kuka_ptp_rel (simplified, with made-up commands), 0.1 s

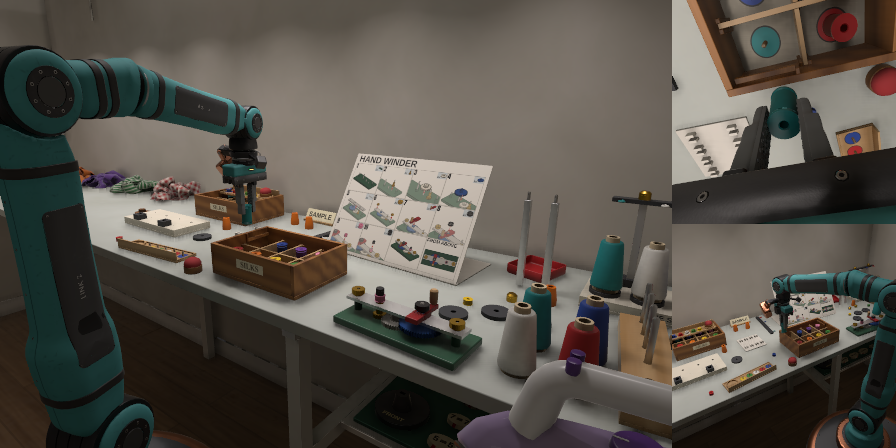R joints -36 -8 110 1 78 -75, 472 305 944, -1 1 -100, -93 -36 0, 25. Base. Camera 62 -814 1220, 51 82 -26, 85 -53 -1

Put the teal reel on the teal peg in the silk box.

PTP_REL {A1 0.95, A2 0.02, A3 0.12, A4 0.00, A5 -0.13, A6 -0.95}
GRIP(0.0)
